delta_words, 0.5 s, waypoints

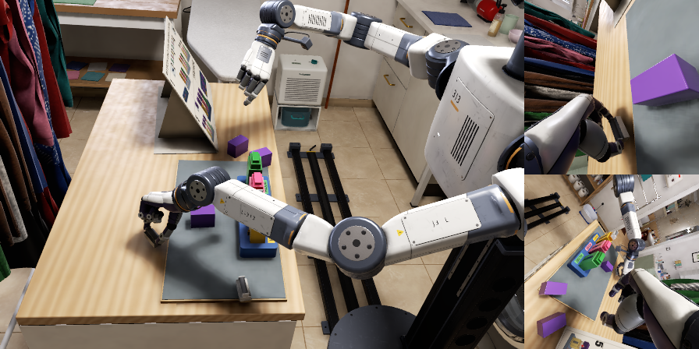R 12 569 1036, -38 93 4, -2 3 -100, 18, tips 15 24 124, 15 70 125, 7 43 74, -10 41 66, -22 39 60. L -185 761 707, -37 88 -30, 64 0 -77, 25, tips 15 -18 124, 14 -74 125, 6 -44 64, -10 -41 57, -21 -41 52. Base. Camera 796, 5 62 78, 100 -9 0

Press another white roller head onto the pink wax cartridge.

R right 0 close 1t499501500i500500500m500500500r500500500l500500500 L right 42 up 92 away 16 cw 8 close 15t502471492i504527492m500499498r500498499l500499499 B500500500
